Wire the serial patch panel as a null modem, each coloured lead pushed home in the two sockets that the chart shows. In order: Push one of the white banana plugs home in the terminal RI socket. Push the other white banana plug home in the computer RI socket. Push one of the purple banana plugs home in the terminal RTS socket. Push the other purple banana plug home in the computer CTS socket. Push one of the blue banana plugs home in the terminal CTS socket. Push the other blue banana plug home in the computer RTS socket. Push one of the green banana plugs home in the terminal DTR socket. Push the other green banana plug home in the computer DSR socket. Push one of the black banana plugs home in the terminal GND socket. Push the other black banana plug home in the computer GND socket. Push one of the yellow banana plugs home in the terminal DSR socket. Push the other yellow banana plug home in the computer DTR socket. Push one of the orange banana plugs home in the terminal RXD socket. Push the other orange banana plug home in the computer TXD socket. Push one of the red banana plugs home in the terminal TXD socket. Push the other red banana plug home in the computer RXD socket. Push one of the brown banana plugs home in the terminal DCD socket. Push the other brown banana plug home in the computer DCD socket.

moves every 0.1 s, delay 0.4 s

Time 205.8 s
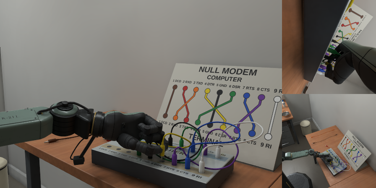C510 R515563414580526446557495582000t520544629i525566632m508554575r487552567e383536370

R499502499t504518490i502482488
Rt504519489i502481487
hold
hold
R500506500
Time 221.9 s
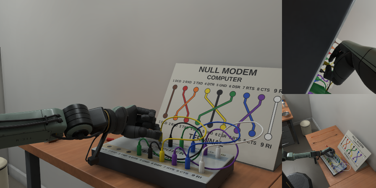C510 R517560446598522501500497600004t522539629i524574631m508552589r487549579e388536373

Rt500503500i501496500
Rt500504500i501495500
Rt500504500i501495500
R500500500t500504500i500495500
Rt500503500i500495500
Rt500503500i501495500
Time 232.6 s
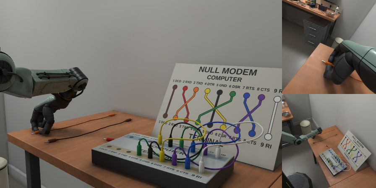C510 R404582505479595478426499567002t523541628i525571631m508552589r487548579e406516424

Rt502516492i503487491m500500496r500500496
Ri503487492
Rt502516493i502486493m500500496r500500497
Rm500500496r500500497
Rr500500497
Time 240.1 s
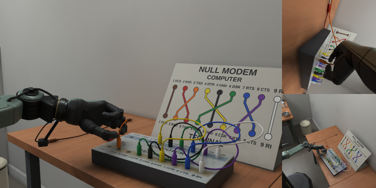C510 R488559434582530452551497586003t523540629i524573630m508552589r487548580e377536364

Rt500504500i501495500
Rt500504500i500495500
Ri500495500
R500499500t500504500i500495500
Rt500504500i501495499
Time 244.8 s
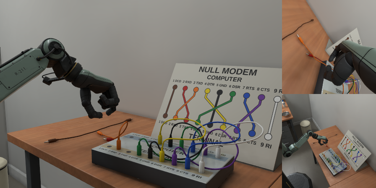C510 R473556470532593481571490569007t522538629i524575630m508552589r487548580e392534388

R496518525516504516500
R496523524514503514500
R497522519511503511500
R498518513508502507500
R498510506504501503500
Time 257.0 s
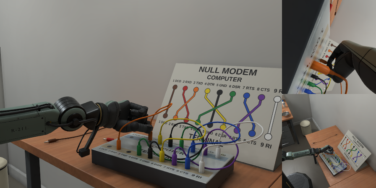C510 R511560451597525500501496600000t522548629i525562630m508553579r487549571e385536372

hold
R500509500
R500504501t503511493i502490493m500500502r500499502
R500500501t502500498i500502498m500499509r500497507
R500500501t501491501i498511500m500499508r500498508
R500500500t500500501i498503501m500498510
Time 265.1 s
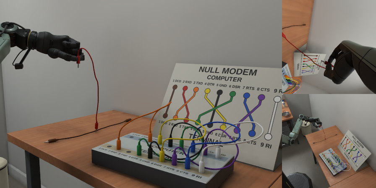C510 R447511495583527452551497586000t523544629i525567630m508554575r486552567e381524416

R517523447t503514492i499487493r500500499
R525520450t502510494i498491495m500501499
R530518452t502508496i499494497
R533517454t502509495i499493496
R536516457t502511494i501492496m500499500
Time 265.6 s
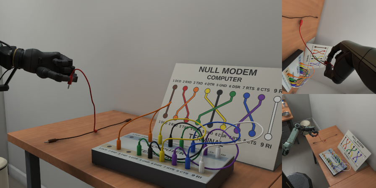C510 R448526466584527453550496586000t523545629i528566631m508554576r486552568e380535385

R539517461t502513493i502490495m500499501
R541519467t502515491i502488493r500500501
R545522476t503516490i503486492
R546525485t503517489i503485491
R541532495
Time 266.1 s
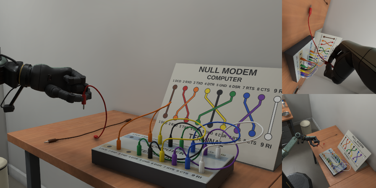C510 R465536439583527452551497586000t523544629i525567631m508555575r486552567e377536360

R534536502
R522531506
R511522507t501517491i502483490
R504511504
R501503502t501515492i502485491
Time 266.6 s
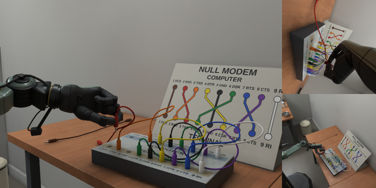C510 R488550427583527451551497586000t524544629i525567631m508554576r486552568e373536360

Rt501512494i501489494m500500499r500500499
Rt501509496i501492496
R501500500
hold
R500500500m500500501
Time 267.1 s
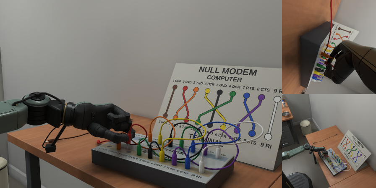C510 R494559429583527452551497586000t522544629i526566631m508554576r486552568e376536365

hold
R500501501499501499500
R500502501498502497500
R499502501498503495500
R499503501498504495500
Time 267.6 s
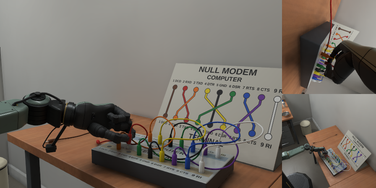C510 R495560429583527452551496586000t522544629i526566631m508554575r486552567e376536365

R499503501498504495500
R500503501498503496500t501511494i501490494r500500501
R500504501499502497500t501510495i501491495
R500506501t501511494i501490494
R500505500t501509495i501491495
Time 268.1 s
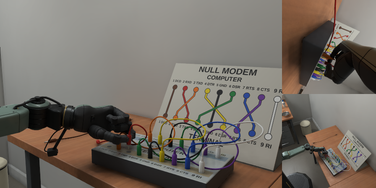C510 R494560429583520448554496584000t522544629i526566631m508554576r486552567e378536366

hold
Rt502511494i502490494
Rt502513493i502488493
Rt503515492i503486491
R499502500t503517491i503484490
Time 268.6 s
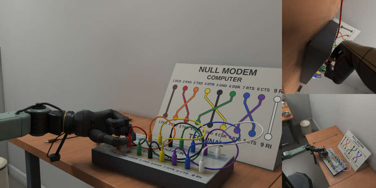C510 R494562429582516445557494582000t522544629i525566631m508554576r486552568e379536368

Rt504519490i504483489
hold
R500504500
R500509500t503519489
R500510500
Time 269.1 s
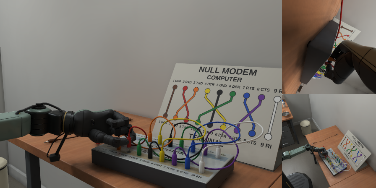C510 R494562429582516444557494582000t521543629i525566631m508554576r486552568e379536368

hold
Rt503517491i503484490m500499500
R499503500t503510494i502492494m500500502r501498505
R499502500t501502498i500500498m500499507r501497508
Rt501496499i498507499m500497511r500499507
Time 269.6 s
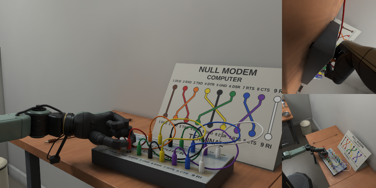C510 R494564429582516444557494582000t521544629i525566632m508554577r486552568e380536369

R500502500t501495499i498508499m500498512r500499507
Rt501495500i499508500m500499509r500499505
Rt500498500i500503500m500501507
Rm500502507
R503500498500500502500i500499500m499503508
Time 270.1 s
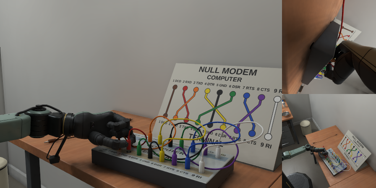C510 R494564429582516445557494582000t522543629i525568631m508553582r487549574e379536368

R504493498501498504500i500498500
R505488498502496506500i500499500m500502502
R504487498503495507500t500503499i500498499m500500497r500500499
R501489498503496506500t500500501i500499500r500500501
R500494499t500501500i500498500m500500497r500501500
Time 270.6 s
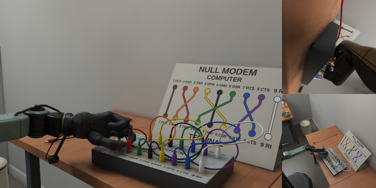C510 R493563429582517445556494583005t522539628i524575631m508551589r487548579e379536368

Rt501503499i501496499m500500496r500501498
Rt500500501i500500501m500500499r500500501
Rt500503501i500498501m500500501r500499501
Rt499503501i500496501
Rt499504500
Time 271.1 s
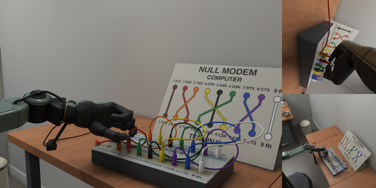C510 R495558429583528452551496586004t522540628i524573630m508552590r487548580e376536365

Rt500504500i501494500
Rt500504500i500495500
Rt500504500i500495499
Rt500504499i501494498
R500501500t500505499i501494498
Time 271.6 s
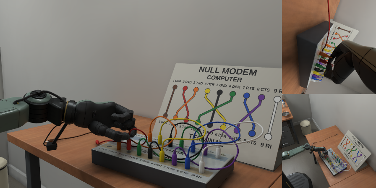C510 R495558429583527452551496586000t522544629i525568631m508552590r487548580e376536365

R500503500t500501499i500498499
R500507500t501508496i501493496m500500498r500501498
R500511500t502514491i503487491m500500496r500500496
R499514500t504518489i504483488
R499514499m500500496r500500496
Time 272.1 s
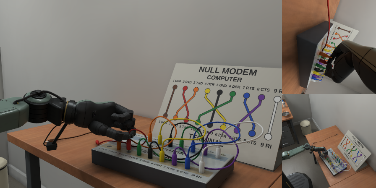C510 R495558429583527452551496586000t522547630i525564632m508552590r487548580e377536365

Rt505512493i503487492m500500496r500500497
Rt506509496i502489494m500500496r500500497
Rt507510495m500500496r500500497
Rt507511495i503487492m500500496r500501497
Rt507512494r500501497
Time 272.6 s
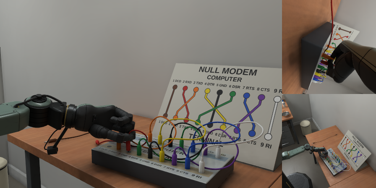C510 R495561429583527452551495586000t518551626i525562630m508553585r487548576e377536366

R499503498t507510495i502488492m500500499r500500499
R499497498t506502498i501497496m500500503r500499503
R500495498t504492501i499507499m500500506r500499507
R499497500t503489502i499511500m500500505r500499507
R498497502t504497502i499505501r500500506
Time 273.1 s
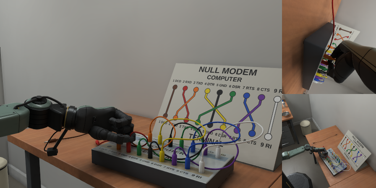C510 R495562429583528452551495586000t517550627i525562631m508553579r487549571e377536365

R495496503t503498501i500503501m500500503
R491490505t502497500i500504500
R488481507t500494500i499505500m500500503
R485476511503502503500i499504500m500500503
R482475517509505507500
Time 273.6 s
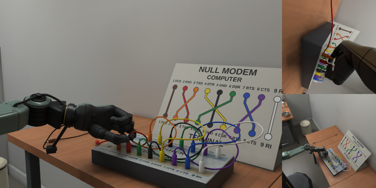C510 R495561429583528452551496586001t521542628i524571630m508553584r487548578e376536365

R482482521514508511500
R486494520517510514500
R491502519519510515500
R492505517519510515500
R491505517519510515500
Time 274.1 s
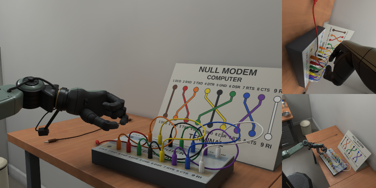C510 R487551435580535451554493584007t522538629i524575631m508552589r487548580e377536366

R491504517519510515500
R492504516519510514500
R493505515519510514500
R493506515518510515500
R492506515518510515500
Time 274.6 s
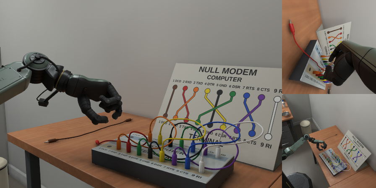C510 R480552445557570457572484568007t522538629i524575631m508552589r487548580e384536376

R492507515519510515500
R492507515519510515500
R491512517518510514500
R489520519518509513500
R489523518515508511500
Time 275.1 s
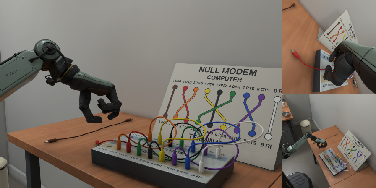C510 R474557455527594479588485546007t522538629i524575631m508552589r487548580e389535382

R491521514511506508500
R494515509507503505500
hold
R500501500
hold
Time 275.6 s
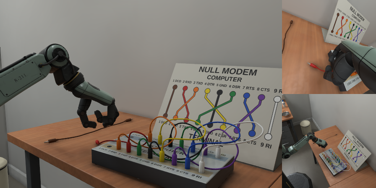C510 R468564465502600507596496528007t522538629i524575631m508552589r487548580e390535382

hold
R499509506500499500500
R498518512500498500500
R498522514500498500500
R498522513500498500500
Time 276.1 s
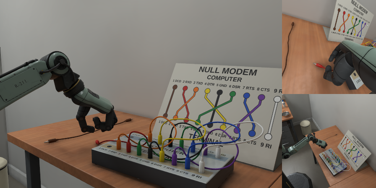C510 R466569469496599516597500523007t522538629i524575631m508552589r487548580e389535382

R499519507
R499514501
R500507499
hold
R500500500
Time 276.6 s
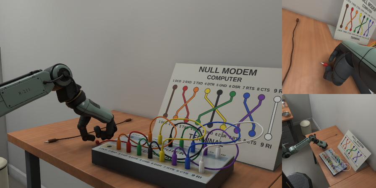C510 R465579475495599515596500526007t522538629i524575631m508552589r487548580e390534384

Rt500503500i500498500
Rt500506500i500495500
hold
Ri501495500
Rt500499500i501495500
Rt501503497i501494497m500500499r500500499
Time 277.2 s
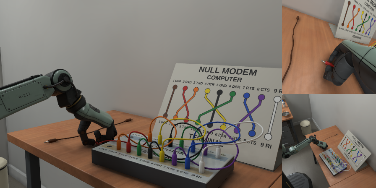C510 R465582475496599515596500526007t522538629i524575631m508552589r487548580e390535384

Rt502510494i502489493m500500496r500500496
Rt503517490i503486490
Rt502515492i503487492m500500496r500500496
Rt502516493i502486493m500500496r500500497
Rm500500496r500500497
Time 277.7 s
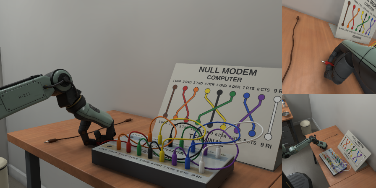C510 R465582475496599515596500526000t522541629i525568631m508552589r487548580e390535384

Rm500500496r500500497
Rt504515493m500500496r500501497
R500498500499499499500
R500487500498498497500i493488493m500500497r500501497
R502476499496496494500
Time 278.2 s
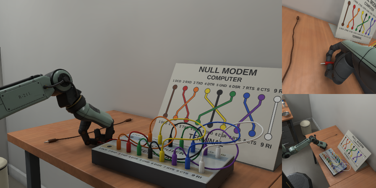C510 R465582475496599515596500526000t520545627i534565629m508553582r487548574e390535384

R508471495492492489500t505515493i494486492m500501498r500501497
R513470491489489485500i499483490m500501498
R515471489487488484500
R517473488487487483500m500501499r500502499
R518474487487487483500
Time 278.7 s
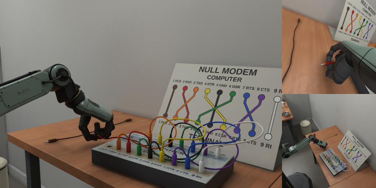C510 R466577474500599512595496530000t519546627i529567631m508553578r487549570e390534384

R517476486487488483500
R517475487487488483500
R518475487487488482500
R518476486488488482500
R518477486488487483500
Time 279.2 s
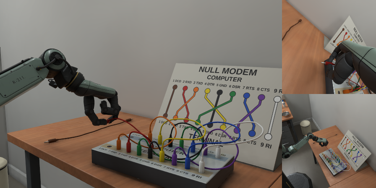C510 R476561467530595492581479554000t519545628i524568631m508554575r487552567e389535383

R518476486487487483500
R518476485487488482500
R519477484487488482500
R520478484488488483500
R523483482489489485500
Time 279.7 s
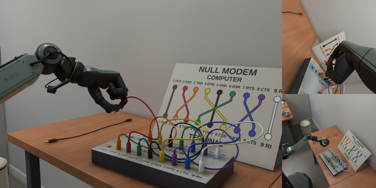C510 R487546459562576482557472577000t519545628i524568631m508554575r487552567e387535378

R527489480490490487500
R530493479492492489500
R533498478494494491500t504516491i504482488
R535502477494495492500
R526508486495495493500
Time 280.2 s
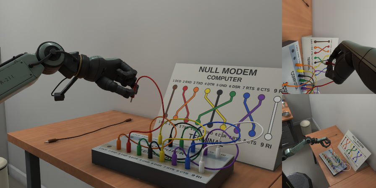C510 R499533450586548485529479593000t519545628i524568631m508554575r487552567e385536373

R508518506496495494500
R490525521496497495500
R478524527
R473522528
R477524522
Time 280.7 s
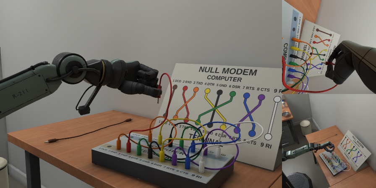C510 R517532440595531491513487598000t519545628i525568631m508554575r487552567e388536373

R483529515
R487532512
R490529509500499500500
R493524505t503516492
R497515502
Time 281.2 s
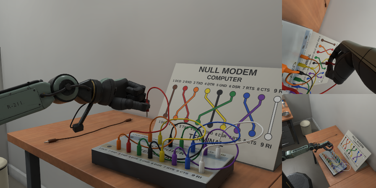C510 R508543452596526492511490599000t519545628i525568631m508554575r487552567e384536372

hold
R500500500
hold
hold
hold
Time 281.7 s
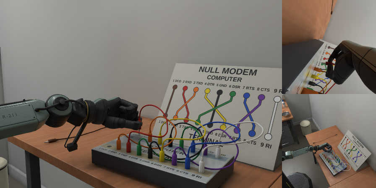C510 R502559456596526493510490599000t518545627i525567631m508554575r487552567e383536371

R501501499503501500500
R502502499507502500500
R502503500508502501500
R501502500507502501500
R501502500507503500500
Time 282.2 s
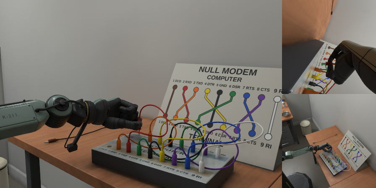C510 R502559456596527493510489599000t517545627i525567631m508554575r487552567e383536371

R501503500507502500500
R501502500507502500500
hold
R500500500502500500500
R500500500501500500500
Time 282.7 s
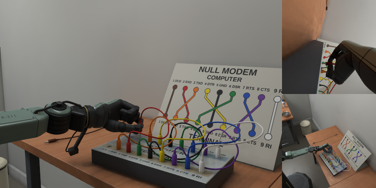C510 R503561456596528493514476596000t517545627i525567631m508554575r487552567e383536372

hold
hold
R500502500
R500504501
R500505501
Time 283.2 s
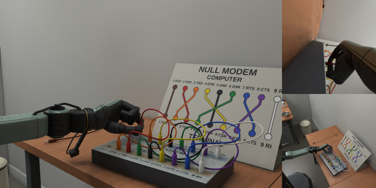C510 R504561456596529493516470594000t517545627i525567631m508554575r487552567e383536372

R500506500
hold
R499501500
hold
R500501500
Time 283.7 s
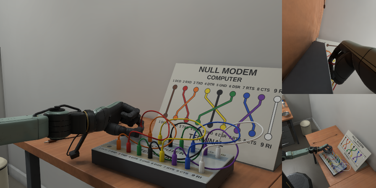C510 R504563456596529493516470594000t517545627i525567631m508554575r487552567e384536372

hold
hold
hold
R500505500
R500509500
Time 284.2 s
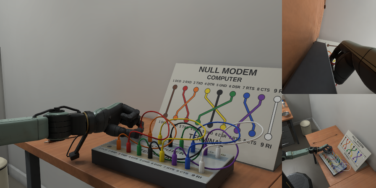C510 R504564456596529493516470594000t517545627i525567631m508554575r487552567e384536372

R499508500
Rt505511495i503487493
R500501500t503504499i501496498
R500499500t502499500i499501500
R500499500i495502500
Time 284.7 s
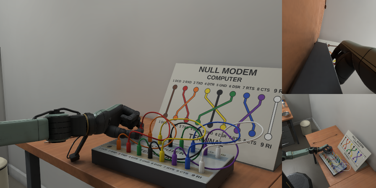C510 R503565457596529493516470594000t514546627i525567630m508554575r487552567e384536373

Rt502499500i498501500
Rt501499500i499501500
Rt501498500i499503500
Rt504494501i499508499m500499504r500498504
Rt506493501m500498508r500497507
